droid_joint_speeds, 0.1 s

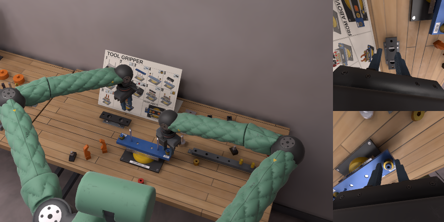R joints 101 23 -104 111 -84 77 108, 653 63 99, 0 0 -100, -38 -93 0, 33. L joints 107 53 -111 99 -81 81 -64, 810 343 134, 0 0 -100, -95 30 0, 33. Torso joints 596. Base. Camera -379 -325 1566, 63 24 -74, 36 -93 0

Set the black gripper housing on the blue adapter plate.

[0.11, 0.06, 0.09, -0.03, 0.11, 0.11, -0.01, 0.70, 0.00, 0.00, 0.00, 0.00, 0.00, 0.00, 0.00, 0.70, 0.001, 0.000, 0.000, 0.00]
